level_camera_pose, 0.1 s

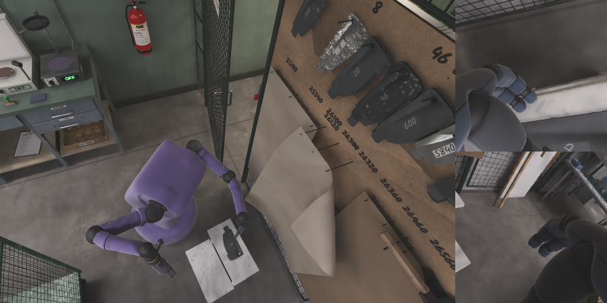R -241 1503 249, 1 100 0, 74 -1 -68, 83, tips 17 -11 104, 26 92 107, 7 92 107. L 166 1787 516, -39 71 -58, -39 -70 -59, 57, tips 17 -5 106, 26 -78 106, 7 -78 106. Camera 2338, 5 83 56, 100 -5 0
R440876312501600500574499432083t500500500i500500500m500500500 L542947379461571442461430441057t500500500i500500500m500500500

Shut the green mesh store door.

L541942380460571442455430445047t500496500i500503500m500502500
